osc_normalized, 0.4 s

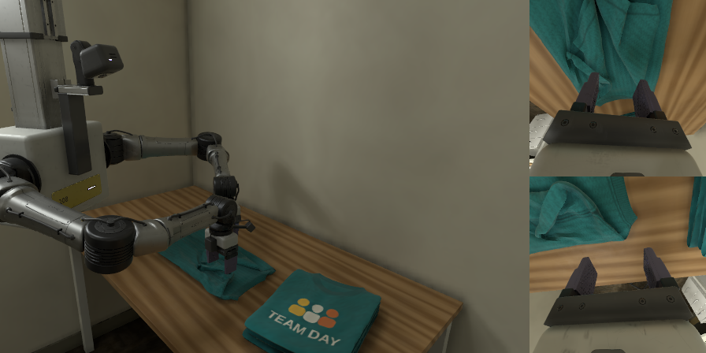R 557 5 122, 0 0 -100, 85 -53 0, 74. L 508 190 127, 2 3 -100, 81 58 3, 55. Base. Camera 890 -899 690, -21 93 -29, 97 23 3

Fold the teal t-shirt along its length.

[0.000, 0.000, 0.000, 0.000, 0.000, 0.000, -0.57, 0.241, 0.062, -0.005, -0.034, 0.030, -0.456, -0.40, 0.000, 0.000, 0.000]
